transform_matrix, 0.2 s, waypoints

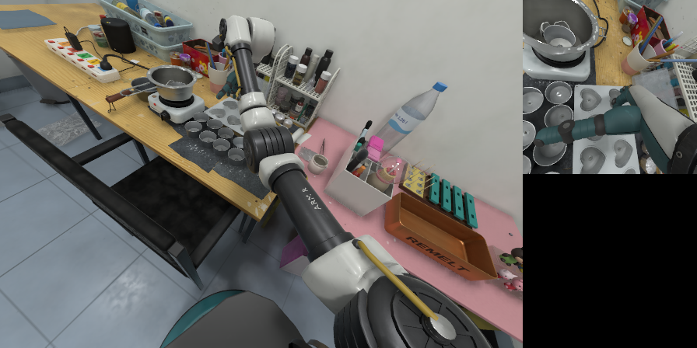R 723 -387 71, -26 11 -96, 95 -15 -27, 96, tips 95 -23 82, 20 39 67, 4 137 116, -14 115 119, -18 33 60. Base. Head -38 36. Camera 231 -57 430, 39 -49 -78, -57 -79 21
matrix: 0.178 0.949 -0.259 0.723 0.982 -0.155 0.109 -0.387 0.063 -0.274 -0.960 0.071; gripper: 0.096; thumb: 0.095 -0.023 0.082; index: 0.020 0.039 0.067; middle: 0.004 0.137 0.116; ring: -0.014 0.115 0.119; little: -0.018 0.033 0.060
base: 0.000 0.000 0.000
head: -0.661 0.628

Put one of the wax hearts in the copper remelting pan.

matrix: 0.179 0.949 -0.259 0.720 0.982 -0.155 0.110 -0.386 0.064 -0.274 -0.960 0.033; gripper: 0.095; thumb: 0.096 -0.023 0.083; index: 0.021 0.040 0.065; ring: -0.014 0.116 0.119; little: -0.019 0.034 0.058
